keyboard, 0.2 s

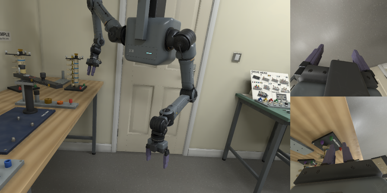R -425 278 1402, -9 92 -38, 97 0 -22, 25. L 123 572 749, 9 99 -6, -79 11 60, 94. Base. Camera 1213, 3 29 96, 99 -11 0

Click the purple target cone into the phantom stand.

R> d36 r22 w2
